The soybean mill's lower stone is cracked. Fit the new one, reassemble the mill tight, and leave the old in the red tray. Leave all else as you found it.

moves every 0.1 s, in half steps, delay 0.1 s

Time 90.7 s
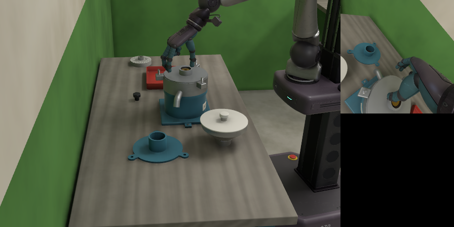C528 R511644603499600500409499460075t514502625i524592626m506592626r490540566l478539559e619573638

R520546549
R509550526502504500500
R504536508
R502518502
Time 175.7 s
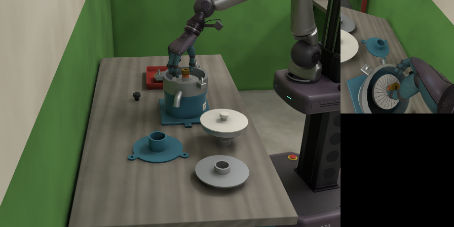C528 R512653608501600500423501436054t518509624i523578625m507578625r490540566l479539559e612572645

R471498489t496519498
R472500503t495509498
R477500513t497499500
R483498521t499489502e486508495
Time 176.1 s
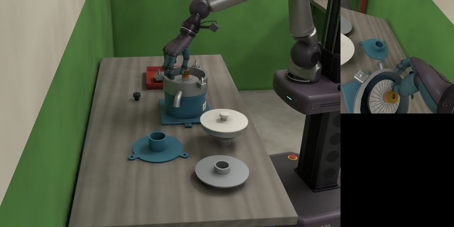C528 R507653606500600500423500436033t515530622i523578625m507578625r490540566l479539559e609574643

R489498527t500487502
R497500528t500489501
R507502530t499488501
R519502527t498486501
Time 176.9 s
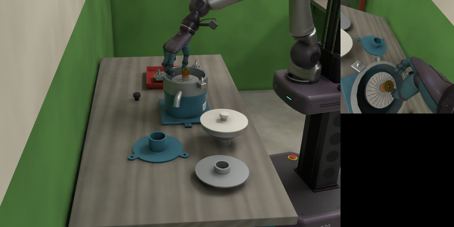C528 R508653612500600500423500436052t509511624i523578625m507578625r490540566l479539559e610573645

R519500475t508497501
R507500474t505503500
R499500474t503506500
R489500480t501508500
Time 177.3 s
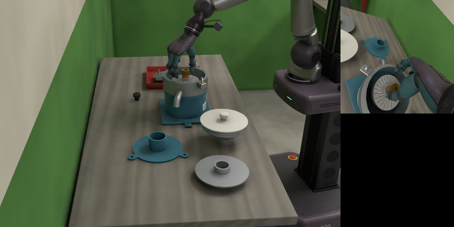C528 R511653608500600500424500436058t518505624i523578625m507578625r490540566l479539559e612573645

R481498487t499509500
R476498497t497510500
R472498507t495512500
R475498519t493510500
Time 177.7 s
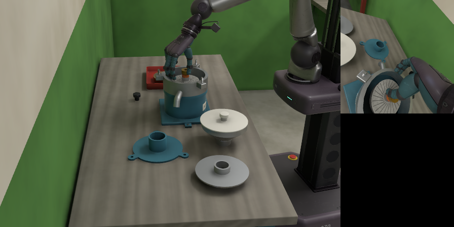C528 R509653605500600500423500436053t523510624i523578625m507578625r490540566l479539559e610574643

R479498529t489510499
R488498535t487505499
R496500538t488498500
R492502542t492493501
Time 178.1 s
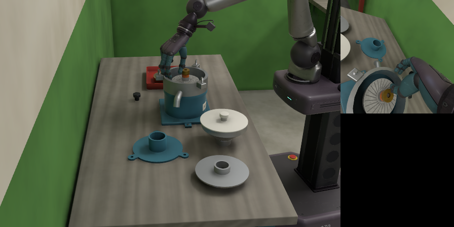C528 R505653608500600500423500436037t515526623i523578625m507578625r490540566l479539559e607575643

R496500542t496492501
R518500535t502494500
R545498522t505496500
R564496505
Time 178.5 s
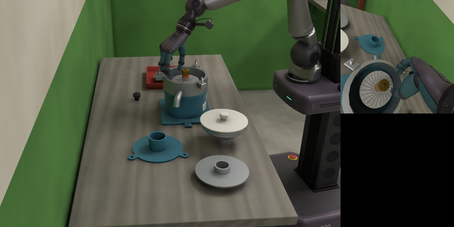C528 R505653615500600500423500436046t511517624i523578625m507578625r490540566l479539559e607574645

R562496491500488500500
R539498488500460500500t501500500
R518498495500434500500
R504500500500418500500e440518503
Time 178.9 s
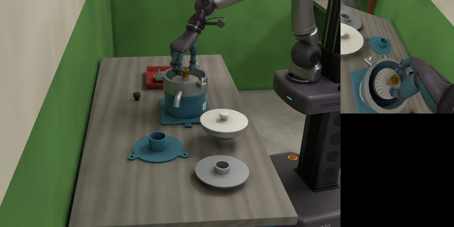C528 R515653614500600500432500426048t515515624i523578625m507578625r490540566l479539559e614572649

R502498502498422500500
R502498502498448500500
hold
hold
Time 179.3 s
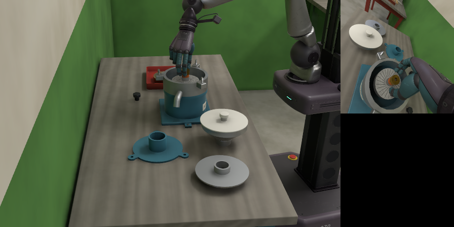C528 R515653614500600500467500406048t515515624i523578625m507578625r490540566l479539559e605574649

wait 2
Rt500505500i501495500m500495500
hold
Rt500505500i500496500m500495500
Rt500504500i500496500m500495500
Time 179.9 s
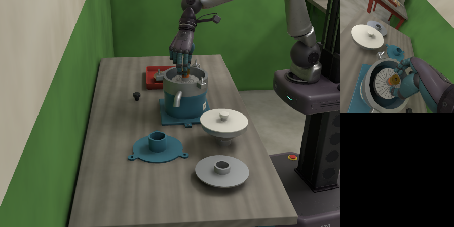C528 R515653614500600500468500405040t515519624i524574625m507574625r490540566l479539559e604575649

Rt500504500i500496500m500495500
Rt500504500i500496500m500495500
Rt500504500i500496500m500495500
Rt500504500i500496500m500495500
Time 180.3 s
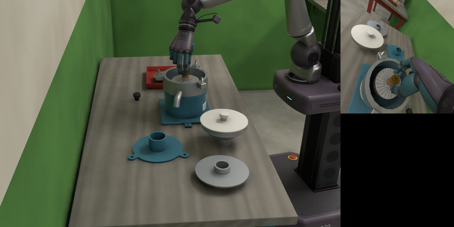C528 R515653614500600500468500405030t515523624i524569625m506568625r490540566l479539559e604575649

Rt500504500i500496500m500499500
Rt500499500i500496500
Rt500503499i500499500m500497499
Rt501514496i499495498m499492497r500500498l500500499
Rt502525493i498490497m499487495r500500497l500500497
Rt503528490i498487496m499486494r500500497l501500497
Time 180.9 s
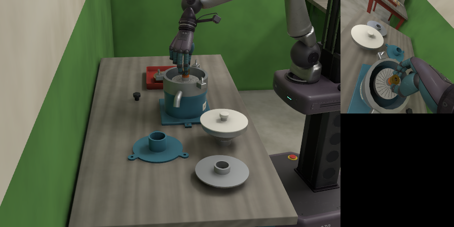C528 R515653614500600500468500405024t515526624i524565625m506565625r490540566l479539559e604575649

R502498502500516500500r500500497l501501497
R502498500500554500500i498487496m500485494r500500497
R502498500500588500500r500500497l500500498
R502498500500602500500r500500497l500500498
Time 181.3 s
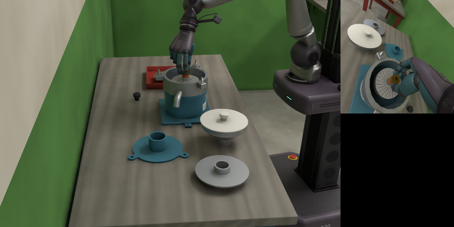C528 R515653614500600500458500409022t515528624i524565625m506564625r490540562l479540555e607574649

R502498502500602500500
R502498502500598502500r500501497l500501498
R502498500500594502500
R500498500500592502500e535504442
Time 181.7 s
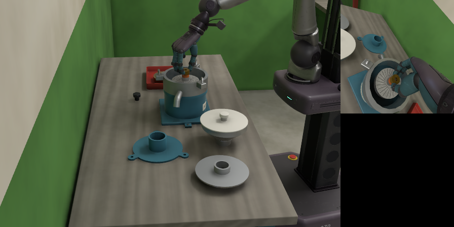C528 R515653614501600500414501449021t514528624i524565625m506565625r490540559l479540553e618571647

R500500500500594500500r500501499l500501499
R500498502502598500500
R500498502502604500500
R500498502502614502500r499501499
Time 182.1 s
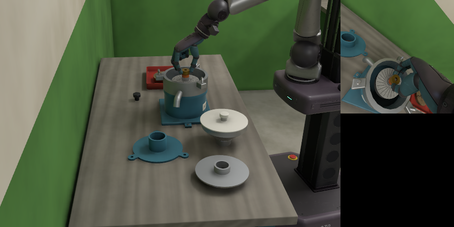C528 R515653614501600499400501503021t514528624i524564625m506565625r490542557l478541551e623572636

R500498502502622502500
R502496502502626500500
R502496502502628500500t506527491r500501499
R502498502502628500500
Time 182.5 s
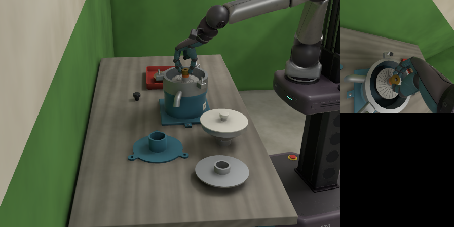C528 R515653614500600499425501566021t512528624i524564625m506565625r490542556l478541551e623582614

R502498502502628498500
R502498502500628498500t509527490
R504498504500608498500
R504498502500568498500
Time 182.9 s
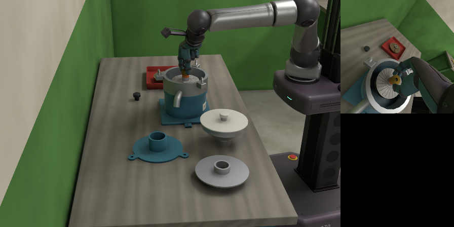C528 R514653614499600500491500600021t510529623i524563625m507566626r490543556l478541551e608598600

Rt513526491m498483493
R502498502500490500500t515527490
hold
Rt516527490i497489496
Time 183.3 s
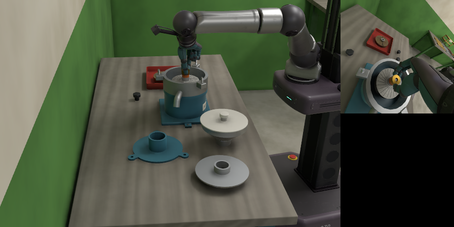C528 R514653614499600500518500598020t508529623i524563625m506566626r490543556l478541551e600603600

hold
hold
Rt510518495i498492498m500489496
R502496504t502504499i500498499m500497499
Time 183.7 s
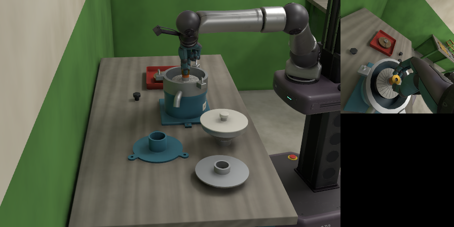C528 R514653614499600500512500599021t511529624i524563625m505566626r490543556l478541551e602602600

Rt499499500i500501500m500501500
R502492502t500497500i500504500m500503500
R504474500498498500500t501494500i500507500m500506500r500499501l500500501
R506456492498490500500t504481500i500520500m500518499r500498504
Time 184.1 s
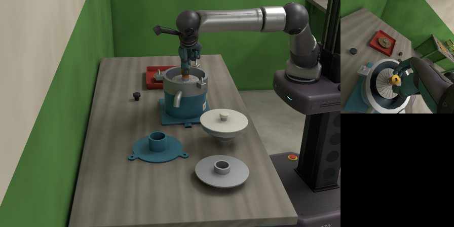C528 R514652614499600500512500599027t510525624i525567625m505568626r490543556l478541551e602602600

R510452463500478500500t504477500i499525500m500523499l501498505
R515460431500464500500t503483500i499518500m501517499r500499506l500499503
R523478399500448500500i499507500r500499505l501498504
R527492381500434500500r500499504l501498503
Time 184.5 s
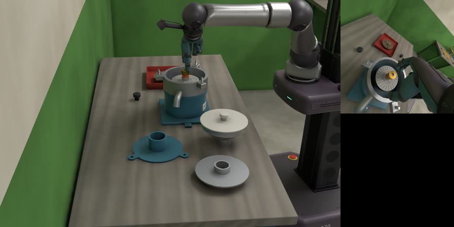C528 R516645606499600500497500600073t514503624i524591625m506591625r490541562l478540555e605600600

R530508374500426500500r500500502l501499503
R528518375500422500500t501500500r500500502
R529524381498420500500
R527524385498418500500l500501501
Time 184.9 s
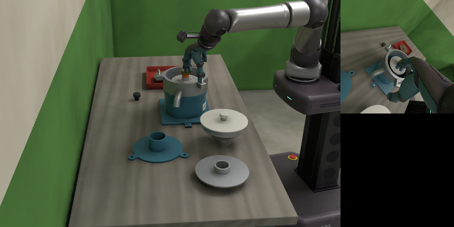C528 R521646585500600500455500589075t515502624i524591625m506592625r490540565l479539559e616597598

R527526389498418500500
R525528391500418500500l500500501e542488502
R525530393500420502500e534490502
R525534395500420502500e524492505
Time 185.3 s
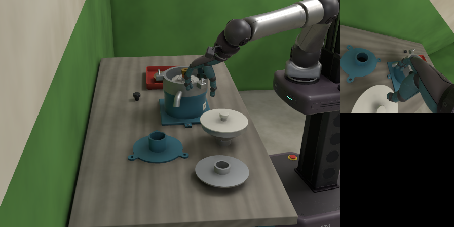C528 R526651565501600500418501557075t515502624i524591625m506592625r490540566l479539560e625594599

R525534395498420500500e512490507
R523536395498420500500
R523538393498420500500
R525544391498420500500
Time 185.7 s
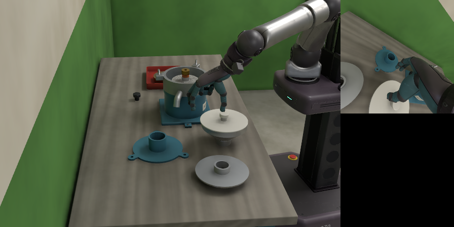C528 R531658546501600500401501512075t515502624i524591625m506592625r490540566l479539560e627592600

R525548387498420500500
R527554385498422500500
R525560387498426500500
R523562395498434500500
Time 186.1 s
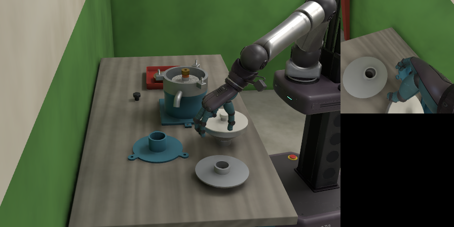C528 R536667526501600501406501465075t515502624i524591625m506592625r490540566l479539560e622593600

R516562421498450500500
R512556447498466500500
R505538474498482500500
R502520490
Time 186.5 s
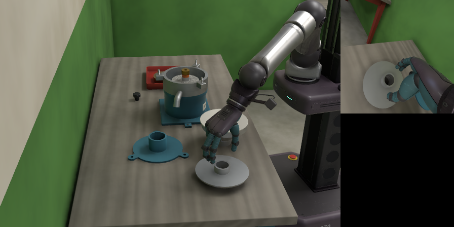C528 R539677513500600501420501440075t515502624i524591625m506592625r490540566l479539560e614599597

hold
hold
hold
hold
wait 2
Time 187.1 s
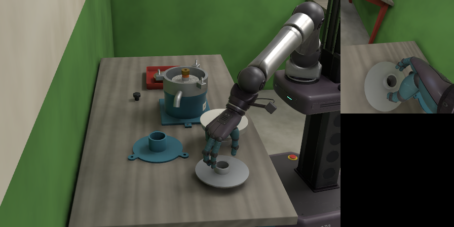C528 R539679512500600500421500438075t515502624i524591625m506592625r490540566l479539560e613600596

R502498504500498500500
hold
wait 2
R500512502t500507500i500495500m500495500
R500528502
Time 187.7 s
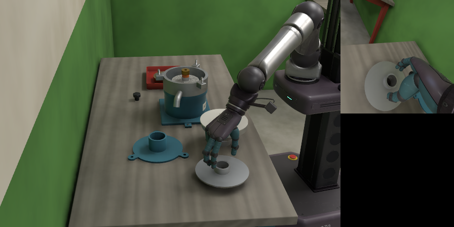C528 R539679512500600500422501437075t515502624i524591625m506592625r490540566l479539560e612600597

R502538502t500507500i500496500m500495500
R502536502t500505500i500495500m500495500
R502522502t500505500m500495500
Rt500504500i500495500m500495500
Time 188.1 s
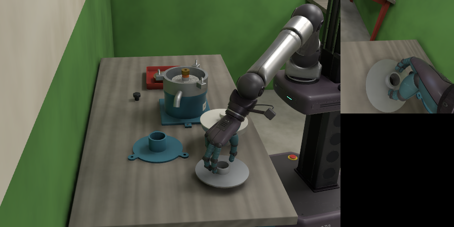C528 R539685512501600500422501437060t515510624i524585625m506585625r490540566l479539560e612602595

Rt500504500i500495500m500495500
Rt500504500i500495500m500495500
Rt500504500i500495500m500495500
Rt500503500i500495500m500495500
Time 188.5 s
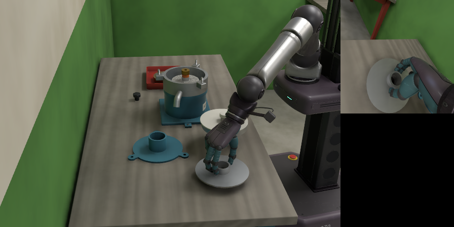C528 R539686512501600500422501437049t515515624i524579625m506579625r490540566l479539560e612602595

Rt500504500i500495500m500495500
Rt500505500i500497500m500497500
Rt501520496i499490498m500491497r500501498l500501498
Rt503534490i498483496m499484494r500500497l501500497
Rt504538487i498480495m499482493r500500497l501501497
Rt504539486i498478494m499480493r500500497l501501497
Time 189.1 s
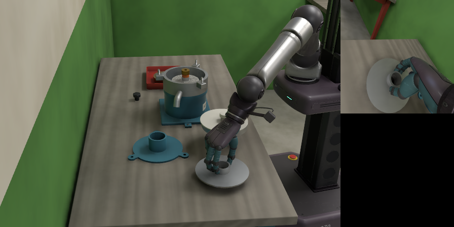C528 R539686512501600500422501437041t515519624i524575625m506575625r490541564l479539558e612602595

Rr500500497
Rr500500497l500500498
R500486502r500500497l500500498
R500464502500502500500
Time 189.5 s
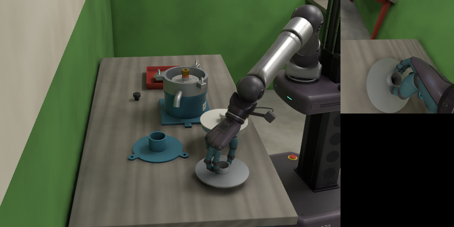C528 R539686512501600500422501437040t515520624i524575625m506574625r490540560l479540555e612602595

R500434508r500501497l500501498
R497400518498504500500
R494382536498506500500
R489380557500508500500r500501499l500501499
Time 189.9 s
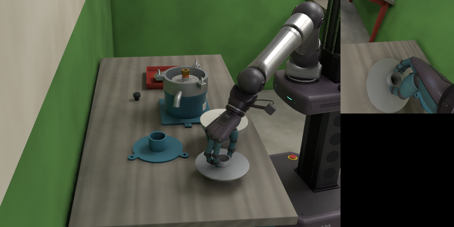C528 R539678513501600500421501438040t515520624i524575625m506574625r490541557l479541552e613599597

R486388577500508500500
R482400591500510500500
R481412603500510500500t505539486r499501499
R479422609500510500500
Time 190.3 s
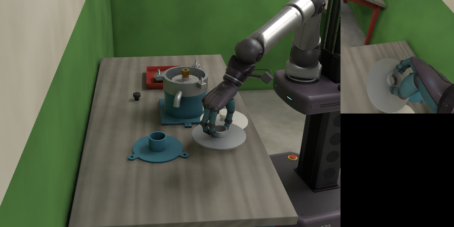C528 R536659524501600500418501442040t515520624i524575625m506574625r490542556l478542551e615589607

R479430613500510500500e521456561
R477438617502512500500e521460561
R477444619502512500500e521464561
R476448623500512500500
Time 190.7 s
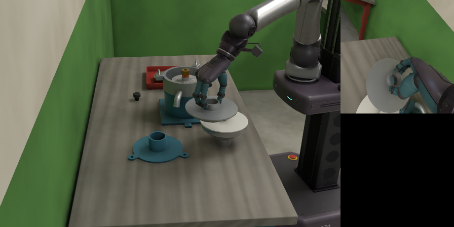C528 R531647543501600500415501448040t516519624i524575625m506574625r490542556l478542551e618580619

R476454625500510500500
R476458625500510500500
R476464627500510500500
R476468629500512500500
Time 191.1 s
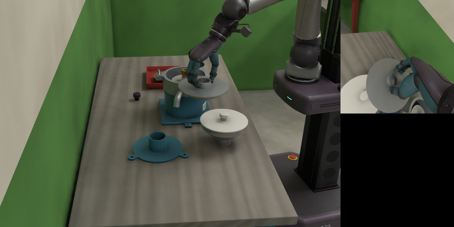C528 R526640564501600500412501453040t516519624i524575625m506574625r490542556l478542551e621574630

R476472629500512500500
R476476629500510500500
R476482629500510500500
R474488629500510500500
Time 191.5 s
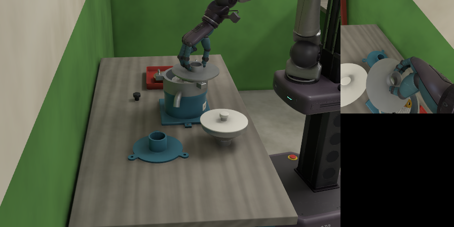C528 R521636586501600500409501460040t516519624i524575625m506574625r490542556l478542551e623571641

R476498623502508500500
R477508613502506500500
R484520589
R491530556500504500500
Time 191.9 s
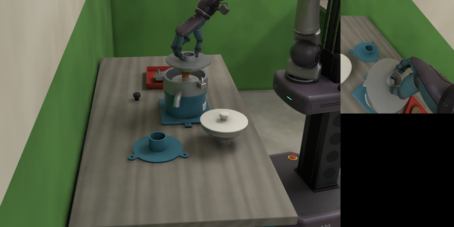C528 R516635607501600500407501464040t516519624i524575625m506574625r490542556l478542551e624570647

R497528528
R501518512
hold
Rt503539486m500482494r500501500
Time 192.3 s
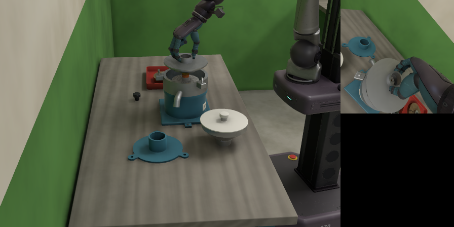C528 R515641614501600500406501466040t516519624i524575625m506574625r490542556l478542551e623570647

hold
hold
hold
R502498502498500500500
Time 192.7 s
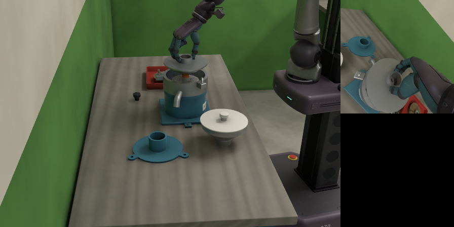C528 R515641614501600500406501466040t515520624i524575625m506574625r490543556l478542551e623570647

R502500502498500498500
R502504502
R502508502
R502510502
